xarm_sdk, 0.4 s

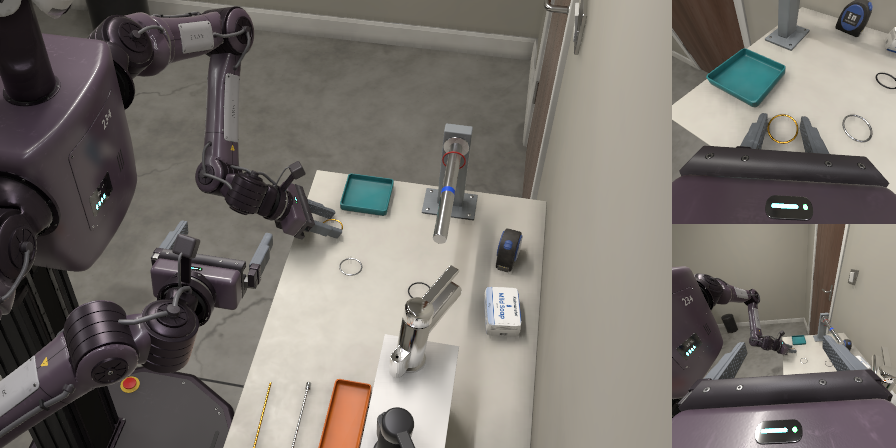R 374 -143 439, 1 98 -21, 100 -1 2, 110. L 418 313 15, 72 35 -60, 44 -90 0, 47. Camera 703 -902 1303, -15 68 -72, 98 21 -1
right.set_servo_cartesian([374.4, -142.7, 439.0, 175.4, -77.6, 93.9])
right.set_gripper_position(850)
left.set_servo_cartesian([417.6, 312.9, 15.2, 180.0, -53.1, 26.3])
left.set_gripper_position(361)

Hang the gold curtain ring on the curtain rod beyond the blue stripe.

right.set_servo_cartesian([374.9, -142.3, 439.1, 175.3, -77.6, 94.1])
left.set_servo_cartesian([417.6, 312.8, 12.8, 180.4, -52.8, 26.0])
left.set_gripper_position(311)
